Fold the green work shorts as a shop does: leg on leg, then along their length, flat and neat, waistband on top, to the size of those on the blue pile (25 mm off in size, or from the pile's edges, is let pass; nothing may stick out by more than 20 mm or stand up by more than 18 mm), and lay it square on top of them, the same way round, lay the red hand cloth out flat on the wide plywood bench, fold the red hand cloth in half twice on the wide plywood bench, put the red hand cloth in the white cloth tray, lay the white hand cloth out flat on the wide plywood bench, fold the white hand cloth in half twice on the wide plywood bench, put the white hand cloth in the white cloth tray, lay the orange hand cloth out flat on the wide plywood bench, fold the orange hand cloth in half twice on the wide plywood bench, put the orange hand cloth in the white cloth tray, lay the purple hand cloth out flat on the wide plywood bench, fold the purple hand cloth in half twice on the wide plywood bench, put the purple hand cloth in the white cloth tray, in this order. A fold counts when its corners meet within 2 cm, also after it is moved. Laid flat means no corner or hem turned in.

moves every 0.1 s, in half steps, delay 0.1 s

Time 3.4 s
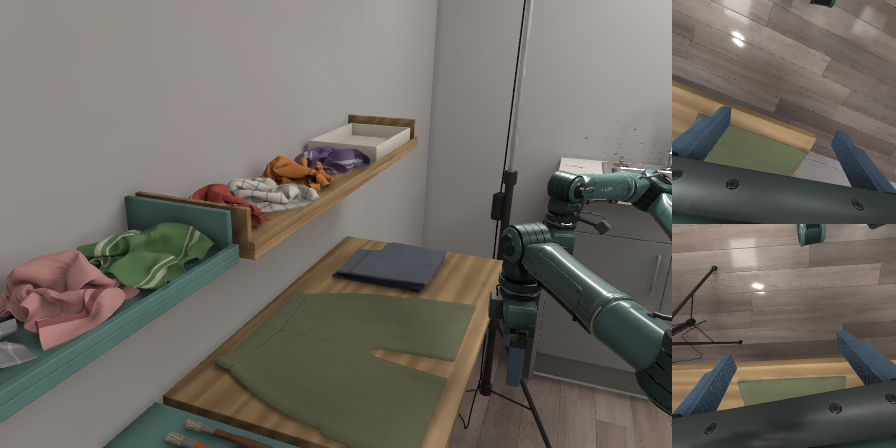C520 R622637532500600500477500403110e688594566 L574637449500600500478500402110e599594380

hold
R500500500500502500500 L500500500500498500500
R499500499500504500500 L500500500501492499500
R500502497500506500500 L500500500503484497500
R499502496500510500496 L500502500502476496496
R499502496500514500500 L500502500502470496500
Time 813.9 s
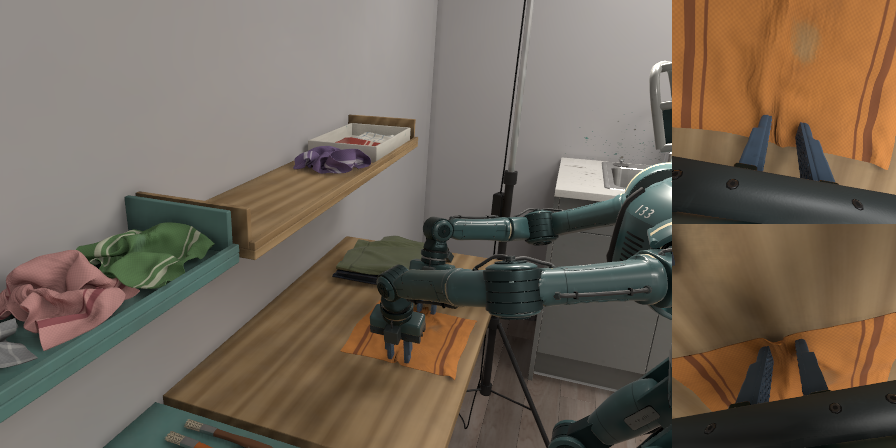C520 R560678571488596476591501458025e639630602 L536679516511597524591500459025e569600445

hold
hold
R501510501500500497493 L499508499500500500496
hold
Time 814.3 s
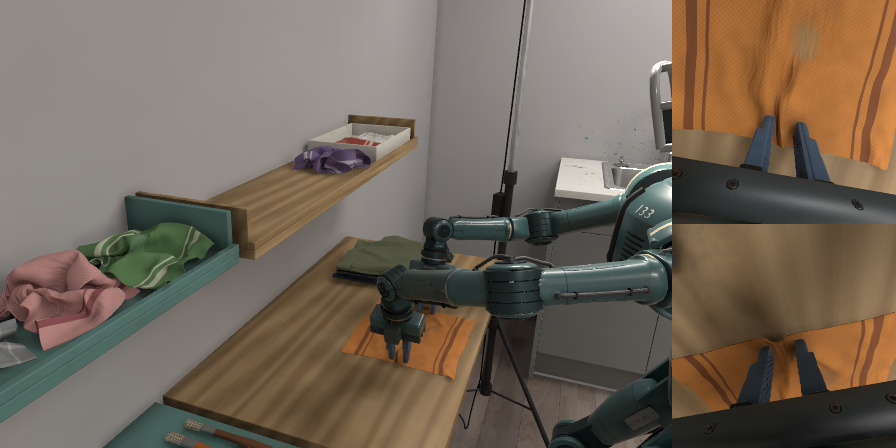C520 R560678571488596476591501458025e639630602 L536679516511597524591500459022e569600445

L499508499499500499497
hold
R503510500499500499494 L500508500500500500497
hold
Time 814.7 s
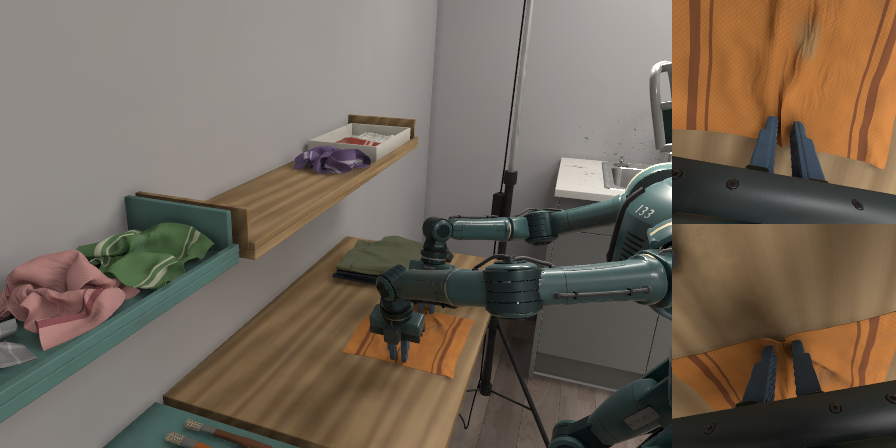C520 R559678571488597476591501458018e638630602 L536679516511597524591500459015e569600445

L500508500500500500497
hold
R501510501501500499494 L499510499500500500495
R501510501501500499494 L499508499500500500495
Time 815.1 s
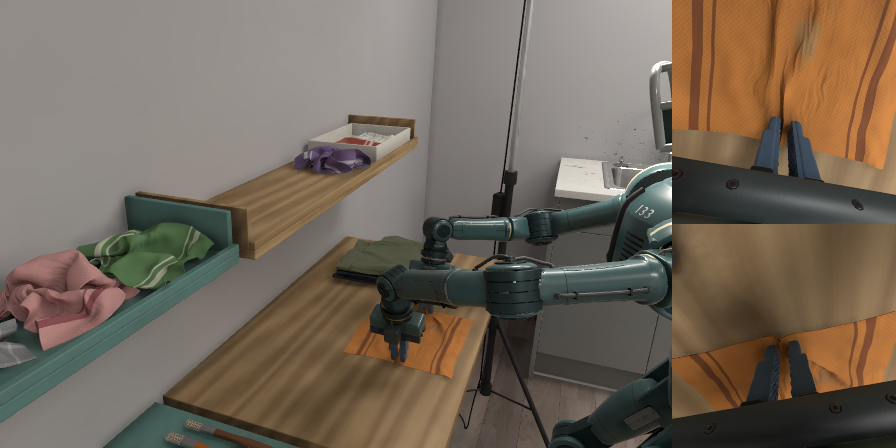C520 R560678571488596476591501458013e639630602 L536679517511596524591500459010e569600445

L501508499
L501510499
hold
hold
hold
hold
L501508499
hold
L501510499
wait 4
R500510500
L501508499
hold
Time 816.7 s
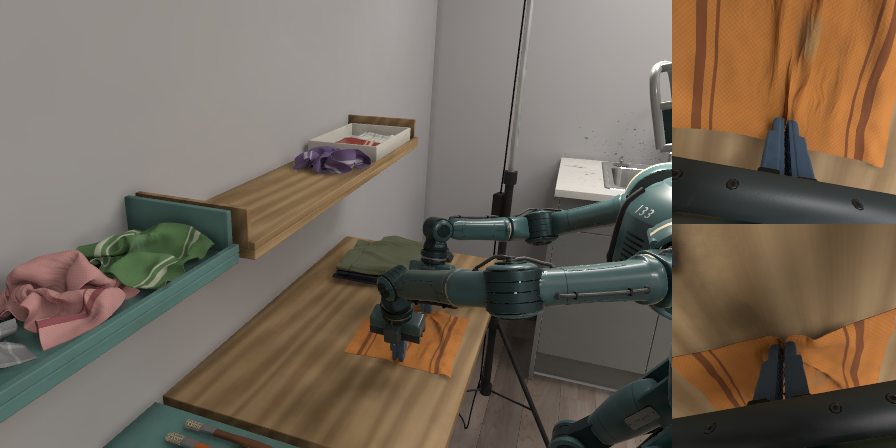C520 R560678571488597477591501458004e638630602 L536679517510596524591501459003e569600445

L501510499
L501510499499500499500
hold
hold
hold
hold
hold
hold
hold
R501508501
hold
R500510500
L501508499
hold
L501510499
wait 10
R501508501
hold
R500510500 L501508499
hold
hold
L501510499
hold
hold
hold
hold
hold
R501506501 L501506499
R503500500499498499500 L501500499
R504488499 L503488497
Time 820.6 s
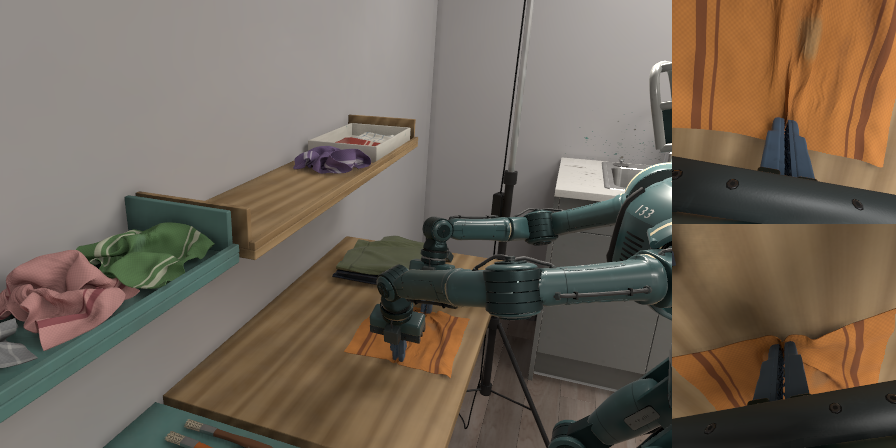C520 R560678571488597477591501458004e638630602 L536679517510597524591500459003e569600445

R504476499500498497495 L506474497499498499500
R507464499 L509464497
R510460496 L510460496
R514454495 L513454493
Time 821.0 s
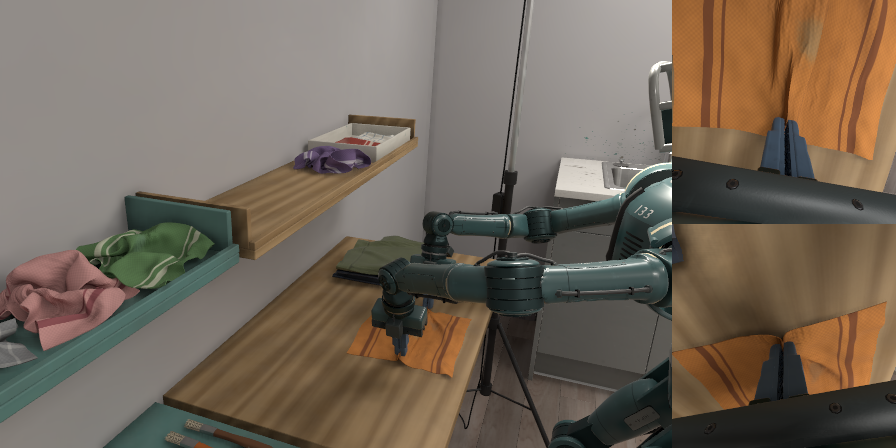C520 R561673571490597476592499460002e638629603 L537674516511597523591499460002e569597443

R519450494 L517448492
R522446491 L520446489
R524446488 L524448488
R532450487 L530450485
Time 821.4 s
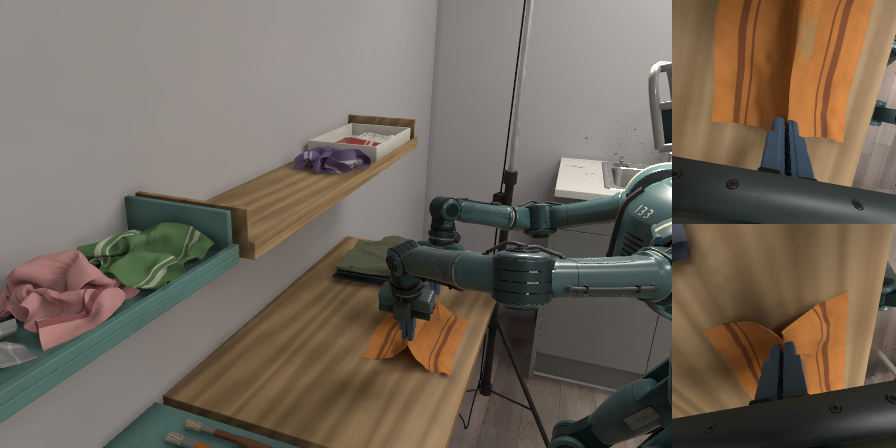C520 R565662569490597476591500460002e639626606 L541663514511597523592500460002e570591438

R537452484 L536452486
R540452482 L542454483
R545456480 L546456479e515472467
R547464480e513486520 L547464478
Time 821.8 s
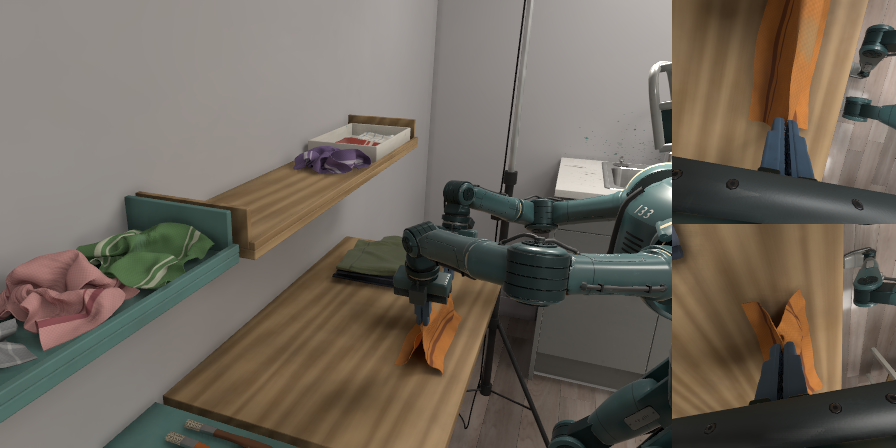C520 R572651566490597476591500459002e641624610 L549652511511597523592500460002e573586431

R549472479e517476527 L549472479
R552482476e519486523 L550482478
R553490475e518500516 L552492476
R555496476 L553496475
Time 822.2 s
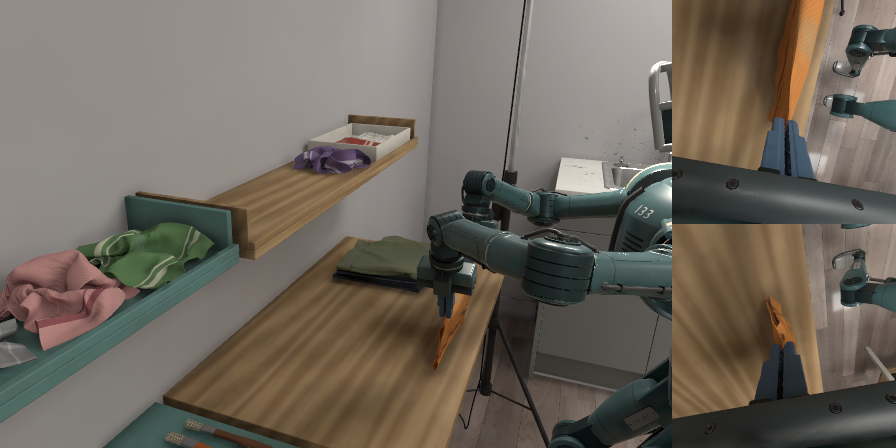C520 R583645561490597476591500459002e645621615 L560645506511597524592500460002e577582423

R555496476 L553496475
R550496478e516494515 L550496478
R542498480e514482517 L545498480
R530504485e511490512 L534504484499500499500
